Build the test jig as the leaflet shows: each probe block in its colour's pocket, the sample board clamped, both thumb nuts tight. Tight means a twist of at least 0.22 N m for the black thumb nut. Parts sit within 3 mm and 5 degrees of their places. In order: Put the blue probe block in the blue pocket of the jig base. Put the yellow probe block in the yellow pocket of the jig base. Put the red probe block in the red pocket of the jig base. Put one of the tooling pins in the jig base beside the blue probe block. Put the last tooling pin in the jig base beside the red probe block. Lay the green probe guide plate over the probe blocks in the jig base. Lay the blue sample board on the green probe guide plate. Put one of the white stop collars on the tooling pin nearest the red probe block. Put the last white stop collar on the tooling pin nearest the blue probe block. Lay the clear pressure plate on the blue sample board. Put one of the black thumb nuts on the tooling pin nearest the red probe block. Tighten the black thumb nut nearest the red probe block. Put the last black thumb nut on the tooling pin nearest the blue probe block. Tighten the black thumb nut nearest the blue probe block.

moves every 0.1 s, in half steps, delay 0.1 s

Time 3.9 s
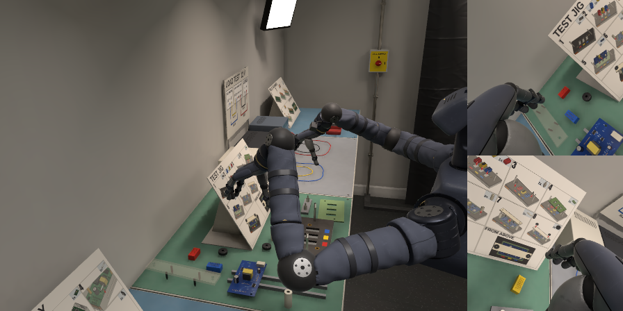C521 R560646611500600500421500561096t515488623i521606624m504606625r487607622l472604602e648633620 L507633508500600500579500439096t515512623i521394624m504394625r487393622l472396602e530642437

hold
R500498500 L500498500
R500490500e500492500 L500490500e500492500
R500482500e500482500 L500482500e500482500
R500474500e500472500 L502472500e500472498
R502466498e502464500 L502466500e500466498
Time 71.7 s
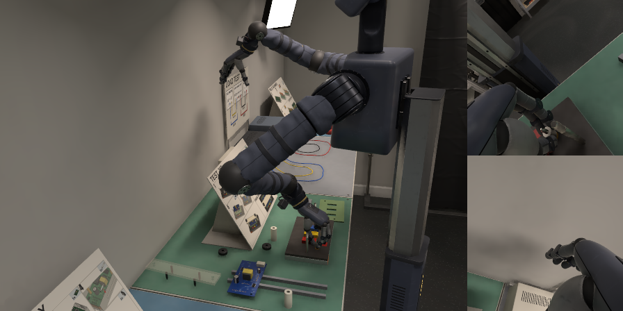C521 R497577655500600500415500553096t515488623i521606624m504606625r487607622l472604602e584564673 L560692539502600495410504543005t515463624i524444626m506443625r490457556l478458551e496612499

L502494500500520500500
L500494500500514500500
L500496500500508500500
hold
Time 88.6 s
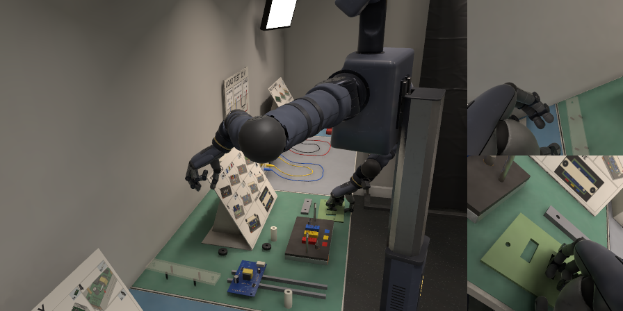C521 R599706611500600500403500526015t517525607i518566608m506544566r490541558l479540554e678610640 L473627521500600500600500494027t515474624i523432625m506432625r490460566l479461560e511565440

R500468498500478500500m500501498r499501498l500501498
R500466500500470500500
R500466502500466500500
R500468502500462500500m500501499r500502499l500501499
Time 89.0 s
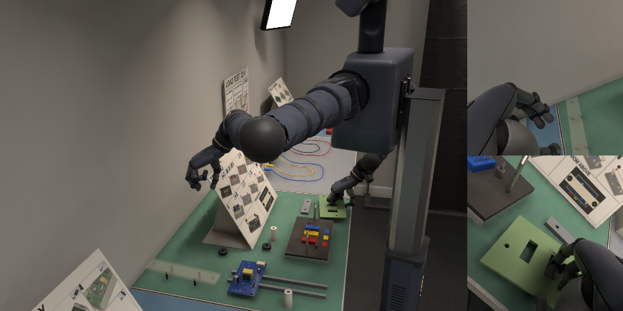C521 R599699611500600500401500512015t518525607i518566608m506545564r490542556l479540551e676604647 L473627521500600500600500494027t515474624i523432625m506432625r490460566l479461560e511565440

R500470500498462500500
R500472500498462500500
R500472500500462500500
R500474500500462500500
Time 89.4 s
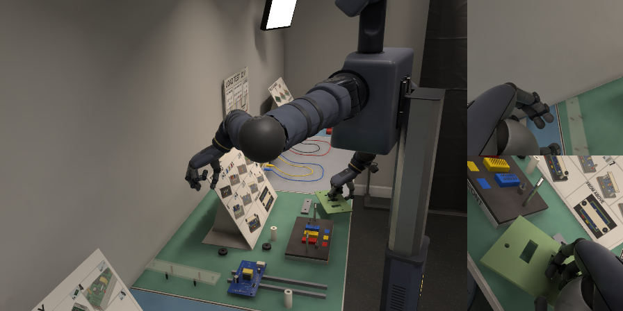C521 R599693611500600500401500484015t518525607i518566608m506545563r490543556l478541551e672596657 L473627521500600500600500494027t515474624i523432625m506432625r490460566l479461560e511565440

R500474500500462500500
R498476500498462502500
R498476500498460502500
R500478500500460500500
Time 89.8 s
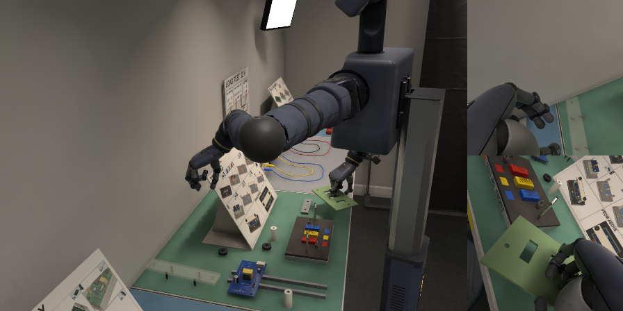C521 R599688611500600500410500456015t518525607i518566608m506545563r490543556l478541551e666589665 L473627521500600500600500494027t515474624i523432625m506432625r490460566l479461560e511565440

R498478498500462500500
R497478495500462500500
R497478495500462500500
R495480495500462500500
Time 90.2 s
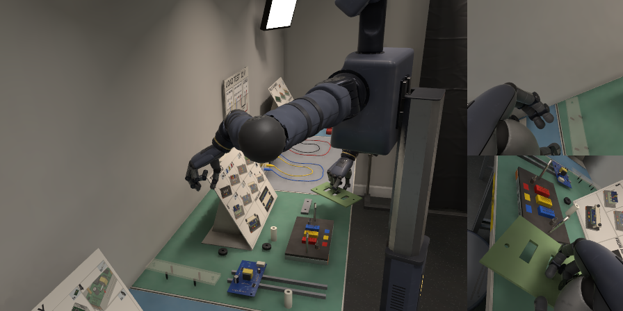C521 R598683611500600500426500432015t518525607i518566608m506545563r490543556l478541551e659584671 L473627521500600500600500494027t515474624i523432625m506432625r490460566l479461560e511565440

R493480495498460500500
R491482492498460500500
R492482490500460500500
R492484488500462500500
